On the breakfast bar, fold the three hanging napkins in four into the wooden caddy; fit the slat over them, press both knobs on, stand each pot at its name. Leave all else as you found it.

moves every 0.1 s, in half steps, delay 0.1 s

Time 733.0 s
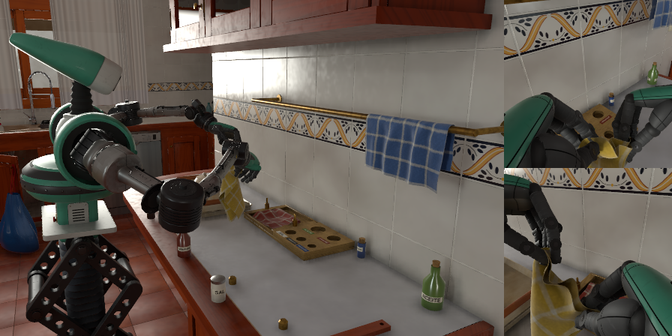C514 R489588593468576556573482566000t517546625i523556627m506552626r487547622l472549609e462575470 L483575610518581444402518494000t519450620i522439627m504450622r487450622l473448609e376548678

R506468517487512477500 L501494525495488491500
R508470521487512477500 L503494526495488491500
R509472524487512477500 L504496528497488491500
R510472528487512477500 L505496530498488488500
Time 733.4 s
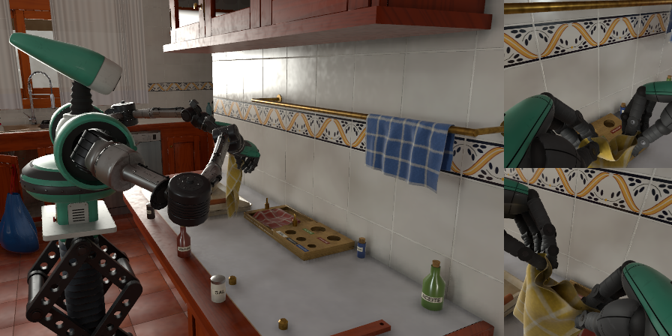C514 R491581596486585551575476562000t517546625i523556627m507552626r487547622l472549609e466574476 L483574615528577443404524485000t519450620i522439627m504450622r487450622l473449609e371549679

R512472532487512477500 L507496531500488487500e481502505
R511474534487512477500e525484555 L509496535500488489500e484500504
R511476536486512475500 L511496534500490489500
R511472536488512474500 L511494534500490489500
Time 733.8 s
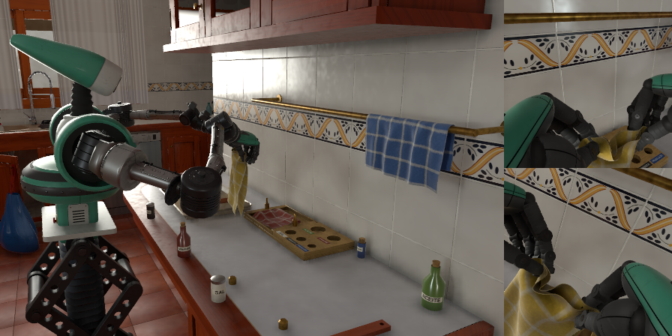C514 R494577602504590543576469558000t517546625i522556627m507552625r487547622l472549609e471572487 L485573622539574445408531477000t519450620i522439627m504450622r487450622l473449609e368550680

R508484527491510482500 L508502527499492492500
R506488517494506489500 L504498518500494494500
R505494507 L503498509i497527488
hold
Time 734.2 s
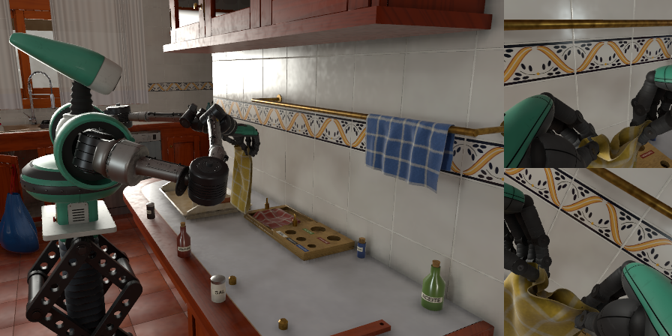C514 R497572608519591536575463555000t517546625i522557627m507552625r487547622l472549609e474569497 L487572628547571447412537472000t519449620i522439627m504450622r487450622l473449609e366551680

hold
hold
Lm500504498
hold
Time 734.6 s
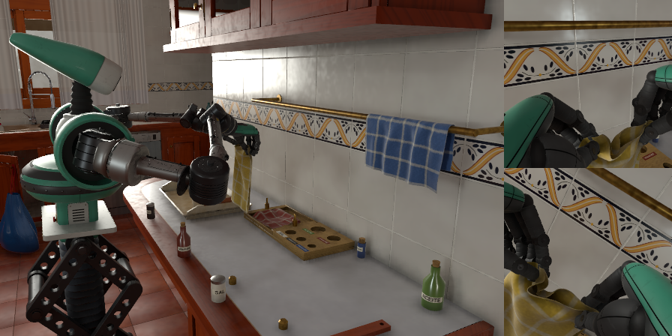C514 R497572608519591536575463555000t517546625i522557627m507552625r487547622l472549609e474569497 L487572628547571448412537471000t520449620i523439627m504450622r487450622l473449609e366552680

hold
hold
hold
hold
